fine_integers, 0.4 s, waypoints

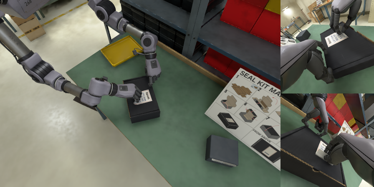R 607 -129 97, 30 11 -95, 76 57 31, 4, tips 13 42 123, 22 61 124, 5 61 125, -12 57 122, -30 58 109. L 630 11 80, -10 -9 -99, -68 73 0, 31, tips 15 -15 109, 24 -79 111, 5 -44 74, -11 -40 66, -27 -37 60. Base. Camera 861 -494 841, -27 45 -85, 90 42 -6
60729,-12866,9669,13171,25879,3513,416,1307,4167,12318,2169,6058,12401,500,6107,12466,-1164,5688,12177,-3036,5803,10940,62961,1061,7969,11036,-28029,738,3092,1521,-1518,10903,2377,-7864,11095,500,-4358,7399,-1130,-4005,6611,-2701,-3747,5958,0,0,0

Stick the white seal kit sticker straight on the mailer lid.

60903,-12444,9244,14364,27529,1472,2594,1722,2471,12342,2262,7079,12540,500,6871,12541,-1258,6730,12181,-3258,6792,10943,62547,1194,7145,10940,-28032,781,3039,1257,-1645,11070,2377,-7959,11193,500,-4359,7410,-1132,-4005,6620,-2697,-3721,5988,-4,8,2
